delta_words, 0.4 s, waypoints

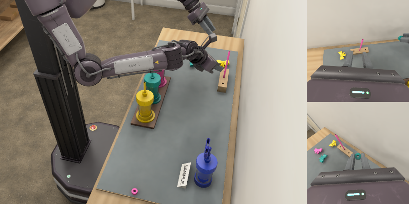R 265 785 986, 69 64 35, 46 -1 -89, 19. L 263 760 1214, 63 70 -33, -45 -1 -89, 28. Base. Camera 1823, 0 71 71, 100 -1 0

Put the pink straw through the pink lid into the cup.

R left 136 up 28 away 16 cw 2 close 8 L right 47 down 46 near 52 tipaway 3 ccw 2 tipleft 6 B500500500
